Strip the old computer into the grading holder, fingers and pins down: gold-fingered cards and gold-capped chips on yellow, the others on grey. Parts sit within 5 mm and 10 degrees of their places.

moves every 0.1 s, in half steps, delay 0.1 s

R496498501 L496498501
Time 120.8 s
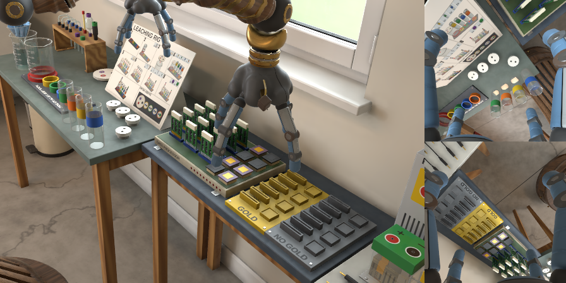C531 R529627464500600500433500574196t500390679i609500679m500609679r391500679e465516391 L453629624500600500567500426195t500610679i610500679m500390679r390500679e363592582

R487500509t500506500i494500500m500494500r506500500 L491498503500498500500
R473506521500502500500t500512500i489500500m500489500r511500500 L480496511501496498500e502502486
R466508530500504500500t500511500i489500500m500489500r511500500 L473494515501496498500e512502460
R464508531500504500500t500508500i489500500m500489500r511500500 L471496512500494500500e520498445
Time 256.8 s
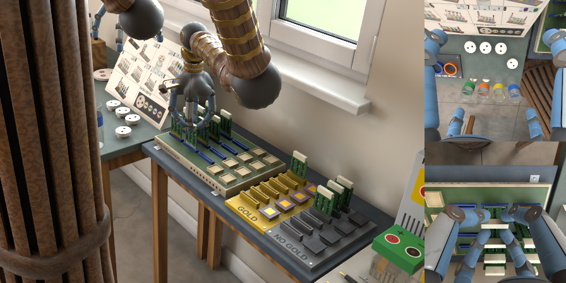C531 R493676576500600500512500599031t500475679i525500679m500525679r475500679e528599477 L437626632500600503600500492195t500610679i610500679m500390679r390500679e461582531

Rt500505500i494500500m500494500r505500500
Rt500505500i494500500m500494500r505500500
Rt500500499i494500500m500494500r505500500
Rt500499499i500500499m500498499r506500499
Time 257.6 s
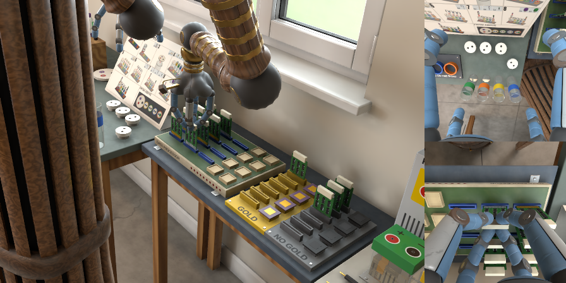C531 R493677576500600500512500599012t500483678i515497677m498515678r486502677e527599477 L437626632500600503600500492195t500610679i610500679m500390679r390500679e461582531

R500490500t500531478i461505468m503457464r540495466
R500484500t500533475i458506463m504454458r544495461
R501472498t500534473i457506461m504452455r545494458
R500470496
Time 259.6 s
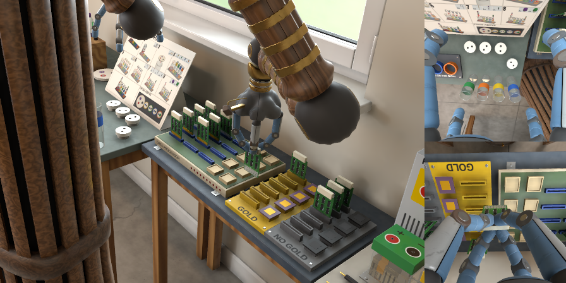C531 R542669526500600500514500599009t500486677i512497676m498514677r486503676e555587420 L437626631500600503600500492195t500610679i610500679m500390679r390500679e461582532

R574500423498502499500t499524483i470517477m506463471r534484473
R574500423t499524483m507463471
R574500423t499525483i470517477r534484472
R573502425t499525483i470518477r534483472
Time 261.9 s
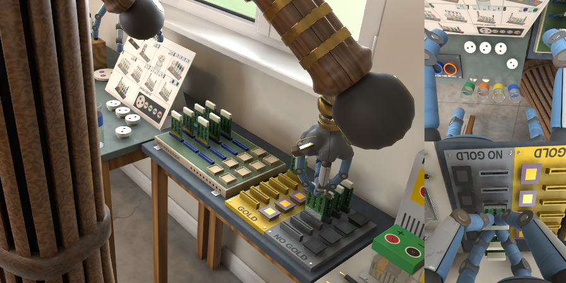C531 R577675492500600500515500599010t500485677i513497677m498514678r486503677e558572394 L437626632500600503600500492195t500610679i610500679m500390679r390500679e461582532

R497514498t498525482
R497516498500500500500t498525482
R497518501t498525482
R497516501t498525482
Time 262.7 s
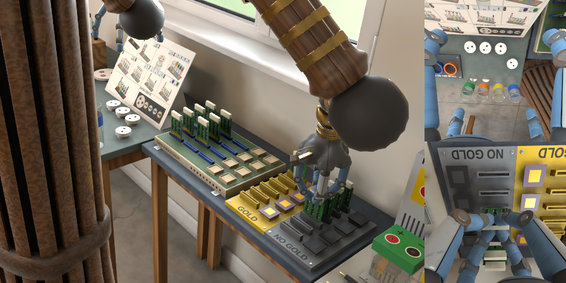C531 R577681492499600500514500599010t500485677i513497677m498514677r486503677e557574396 L437626632500600503600500492195t500610679i610500679m500390679r390500679e461582532

Rt497532476i461521466m510454458r542480461
Rt498529478i461514466m508457462r543487461
Rt499513492i482506489m504480487r520494487
Rt500499500i501500500m500500501r499500500
Rt500499500m500501500
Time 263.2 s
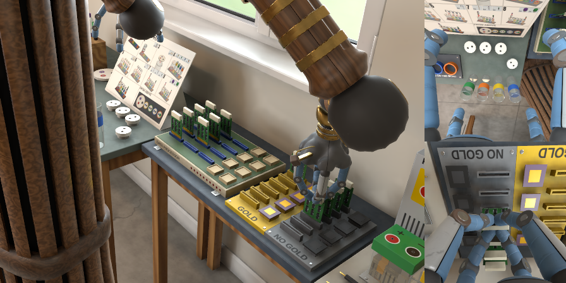C531 R577681492499600500514500599012t500484677i513496677m497515678r485503677e557574396 L437626632500600503600500492195t500610679i610500679m500390679r390500679e461582532

Rt500498500i502501500m501501500r499499500
Ri502501500m501502499r499499499
Rt500496500i506502501m501505500r496498500
Rt500493501i509503502m503508500r493497501
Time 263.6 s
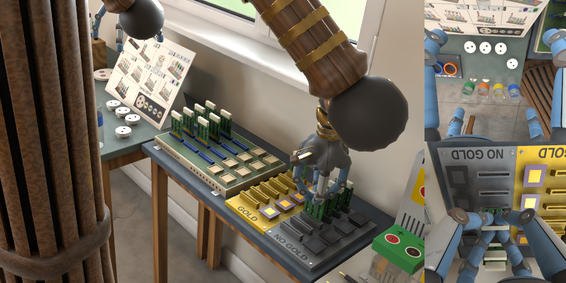C531 R577681492499600500514500599017t500481677i516496677m497518678r483504677e557574396 L437626632500600503600500492195t500610679i610500679m500390679r390500679e461582532

Rt500492501i510504502m503508501r492496502
Rt500496501i505502501m502504501r495498501
R497496501i503501501m501503501r497499501
R495478501
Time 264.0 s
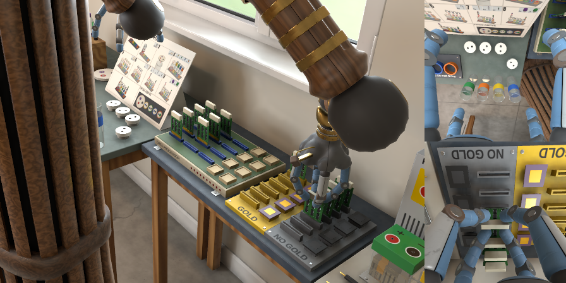C531 R577681492499600500514500599031t500475679i524500679m500525679r476500678e557574396 L437626632500600503600500492195t500610679i610500679m500390679r390500679e461582532

R491458507
R475456527i501500500r499500500
R454468554
R438482573
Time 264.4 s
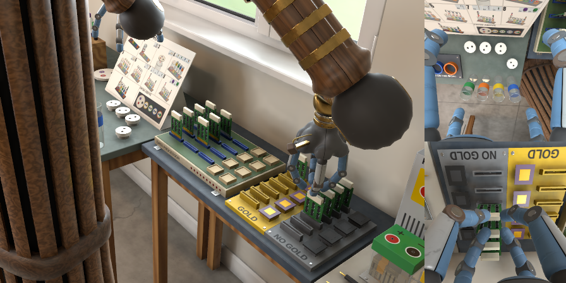C531 R571673498499600500514500599032t500475679i525500679m500526679r475500679e559574399 L437625631500600504600500492195t500610679i610500679m500390679r390500679e461582532

R431492580
R429494584
R430494582
R431496580500498500500
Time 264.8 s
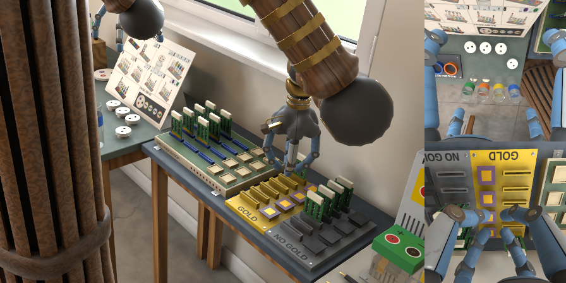C531 R557672517499600500514501599032t500475679i526500679m500526679r474500679e558582414 L437626632500600503600500492195t500610679i610500679m500390679r390500679e461582532

R430496579
R429494581
R429494584
R429494584
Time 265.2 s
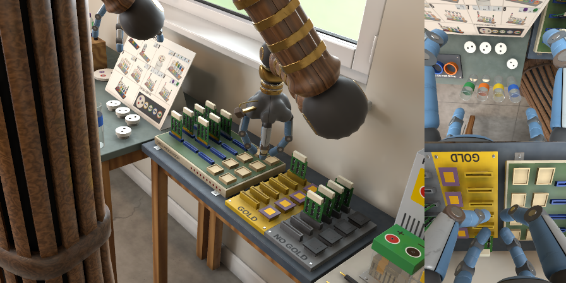C531 R542671535499600499513501599032t500475679i526500679m500526679r474500679e555589433 L437626632500600504600500492195t500610679i610500679m500390679r390500679e461582531

R429496581
R429496581
R431494580504498498500
R432494578
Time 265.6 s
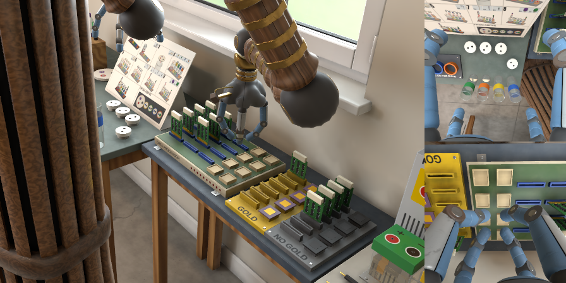C531 R528670552499600499513501599032t500475679i526500679m500526679r474500679e550593448 L437626632500600504600500492195t500610679i610500679m500390679r390500679e461582531

R436494576e463510582
R437494574
R437496574
R440500574503500499500
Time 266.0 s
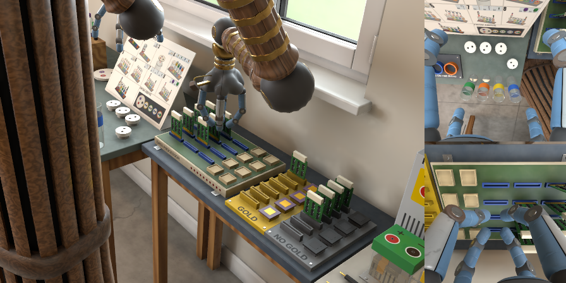C531 R512670571500600499512501599032t500475679i526500679m500526679r474500679e541595471 L437626632500600504600500492195t500610679i610500679m500390679r390500679e461582531

R443506568
R455518552
R478532529
R494532510
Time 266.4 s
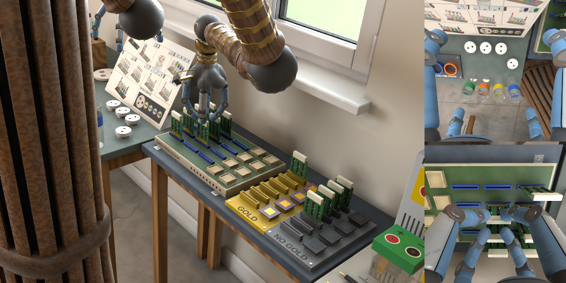C531 R503673582500600499512501599032t500475679i526500679m500526679r474500679e536592484 L437626632500600503600500492195t500610679i610500679m500390679r390500679e461582531

hold
R503500499
hold
hold
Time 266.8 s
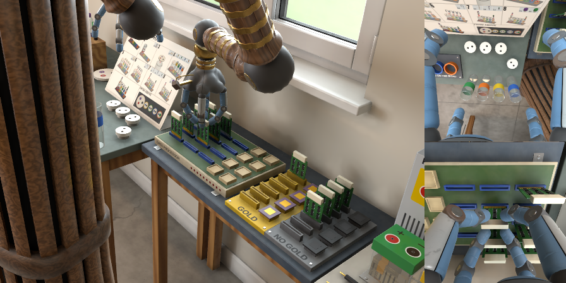C531 R503676583500600500512500599032t500475679i526500679m500526679r474500679e535593485 L437626632500600503600500492195t500610679i610500679m500390679r390500679e461582531

hold
hold
R501498498
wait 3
R499500497t500505500i495500500m500495500r504500500
hold
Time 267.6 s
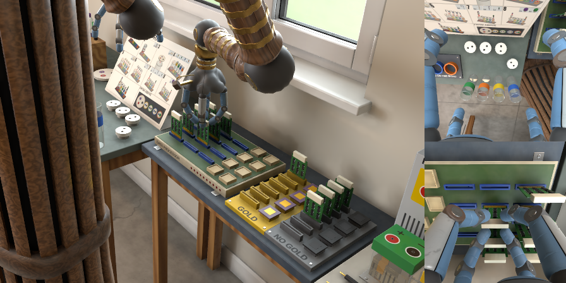C531 R503676583500600500512500599030t500476679i525500679m500525679r475500679e535593484 L437626632500600503600500492195t500610679i610500679m500390679r390500679e461582531

R499498497t500505500i495500500m500494500r505500500
Rt500505500i494500500m500494500r505500500
Rt500499500i494500500m500494500r505500500
Rt500499499i499500499m500494499r505500500
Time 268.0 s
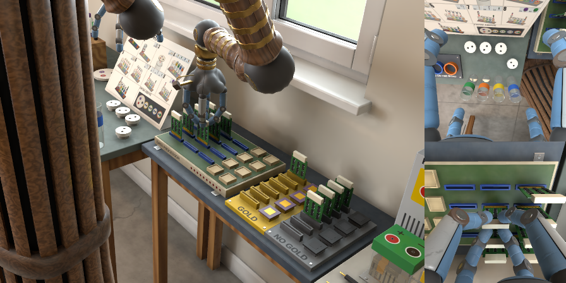C531 R503676583500600500512500599020t500480680i520500680m500519680r480500679e535593484 L437626632500600503600500492195t500610679i610500679m500390679r390500679e461582531

Rt500499499m500499499r505500500
Rt500507497i489501495m500490495r508500496
Rt500522488i467501480m500470480r528500481
Rt500534477i452501461m500454462r543500462
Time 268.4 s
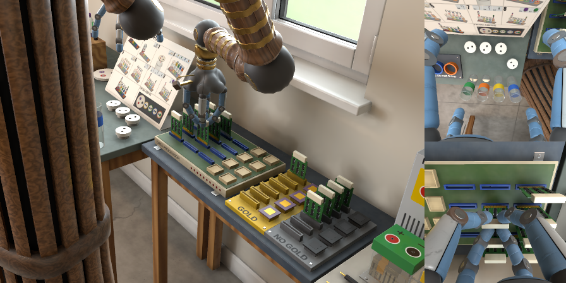C531 R503677583500600500512500599014t500482678i516498678m498514678r485502678e535593484 L437626632500600503600500492195t500610679i610500679m500390679r390500679e461582531

R501494498t500536472i450502454m502451454r546498456
R500486500t500534473i455506459m503452455r545497457
R500476500i457507460m504453455r545496458
R499470497t500532475r545495458
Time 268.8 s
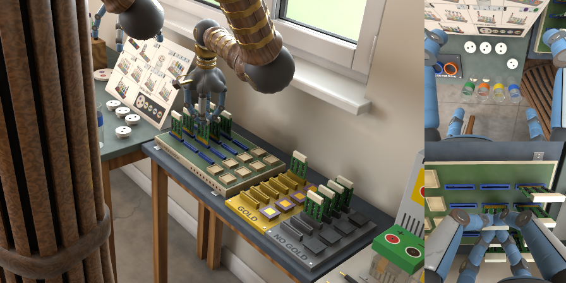C531 R503675583500600500512500599009t500485676i511495676m497513677r487503676e535593484 L437626632500600503600500492195t500610679i610500679m500390679r390500679e461582531

R508468491i457508460
R524468479
R545476464i457510460r545493458
R567490447
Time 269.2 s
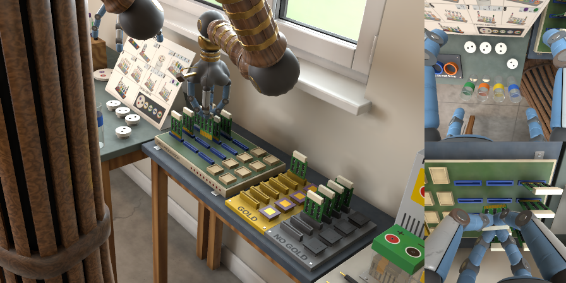C531 R507668580500600501512499599009t500485676i511495676m498513677r487503676e537593481 L437626632500600503600500492195t500610679i610500679m500390679r390500679e461582531

R581500439
R584504436498502499500i457511461r545492458e525506434
R585504434e526500436
R584504436498502499500t499532475i457512460e523498437
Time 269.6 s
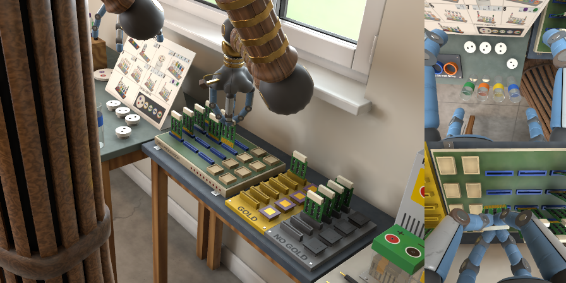C531 R525668567500600501513499599009t500485676i511495676m498513677r487503676e542596465 L437626632500600503600500492195t500610679i610500679m500390679r390500679e461582531

R583504435e522496439
R583502435497502501500t499532475i457513460m504453455r545491457e523494442
R584502436e523490446
R584502436498502499500t499532475i457514461r545490458e523486449
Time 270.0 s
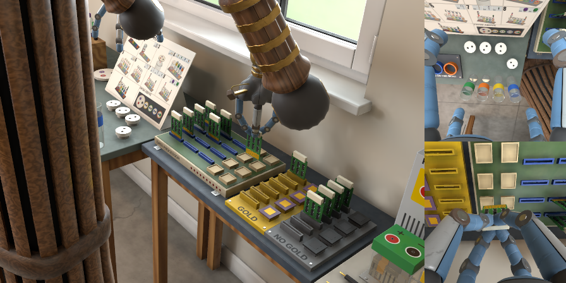C531 R546669551500600501514499599009t500485676i511495676m498513677r487503676e547595446 L437626632500600503600500492195t500610679i610500679m500390679r390500679e461582531

R582502437e522486451
R581502439498502499500t499532475i457515461r545490457e521484452
R569510446
R547522465t499532475i457516461r545489457
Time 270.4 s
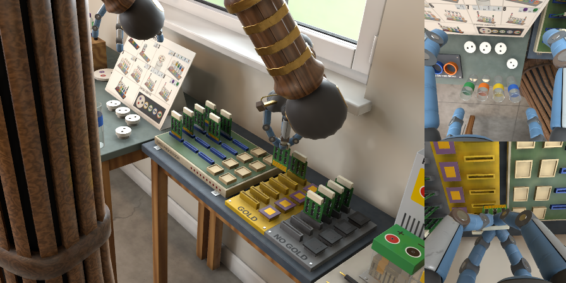C531 R564671537500600500515500599009t500485676i511495676m498513677r487503676e551592434 L437625631500600503600500492195t500610679i610500679m500390679r390500679e461582531

R523524481t499532475i457517461
Rt499532475r545488457
R498500499t498532475i457518461m505452455
Rt498532475
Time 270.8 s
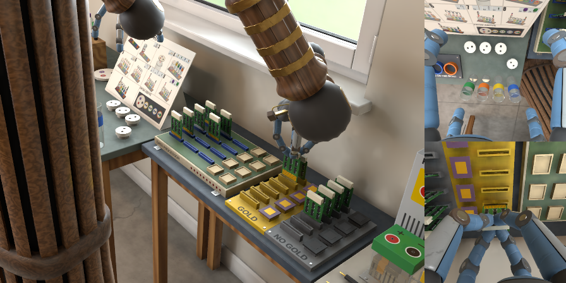C531 R568675535500600500515500599009t500485676i511495676m498513677r487503676e551592432 L437626632500600503600500492195t500610679i610500679m500390679r390500679e461582532

Rt498532475i457519460m505452454r545487457
Rt498532475
Rt498532475
R496498500t498532475i457520460r545486457
Rt498532475
Rt498532475i458521460m506452454
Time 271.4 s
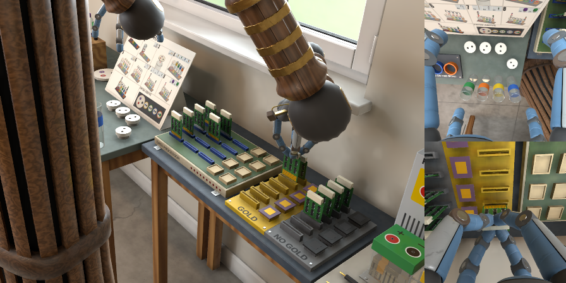C531 R567675535500600500515500599009t500485676i511496676m498513677r487503676e551592433 L437626632500600503600500492195t500610679i610500679m500390679r390500679e461582531

Rt498532475r545485457
Rt498532475i458522460
Rt498532475
R496500500503502499500t498532475m506452453
R496502500t498532475r545484456
R497508498t497532475
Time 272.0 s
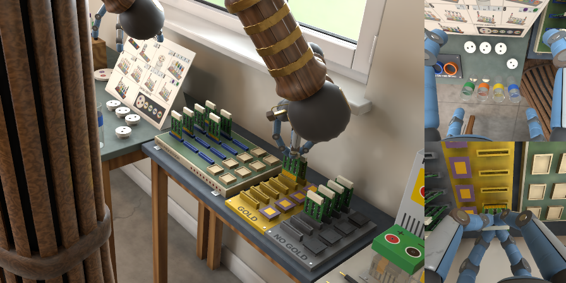C531 R567675535500600501516499599009t500485676i512496676m498513677r487503676e550592432 L437626632500600503600500492195t500610679i610500679m500390679r390500679e461582531

R498514499t497532475
R498516499t497532475
R498518499t497532475m507452454r545483456
R498518499t497532475
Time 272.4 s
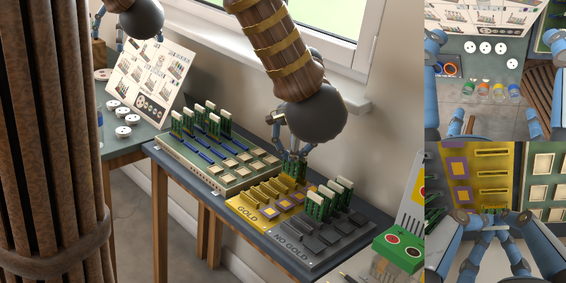C531 R567678535500600501516499599009t500485676i512496676m498513677r487503676e549593432 L437626632500600503600500492195t500610679i610500679m500390679r390500679e461582531

R498512499t497533474
R497506498t497533474
Rt497533474r545482456
Rt497533474
